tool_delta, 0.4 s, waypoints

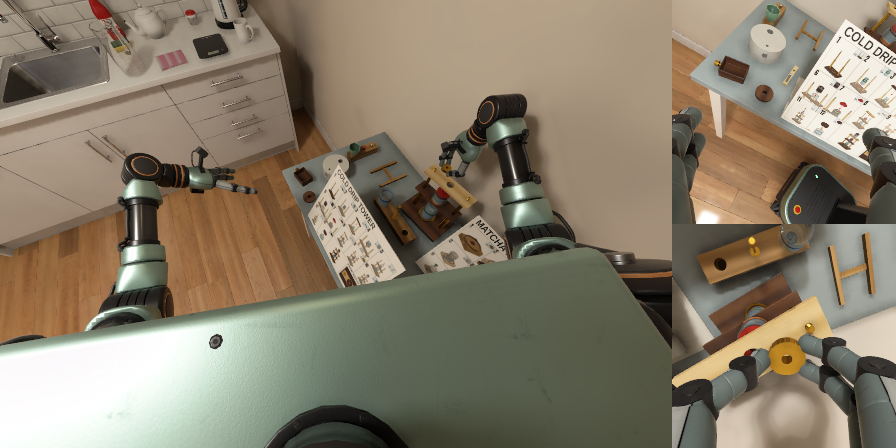R 367 585 480, -4 99 13, -18 -13 98, 21, tips 0 -19 146, 12 20 147, -12 18 147. L -298 576 417, 65 67 37, 69 -31 -65, 126, tips 0 75 145, 12 -74 147, -12 -74 147. Base. Camera 890, 0 90 43, 100 0 0

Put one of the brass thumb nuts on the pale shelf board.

R489530515509501464485t500511496i500491497m500490497 L500500500500500500500 B500500500
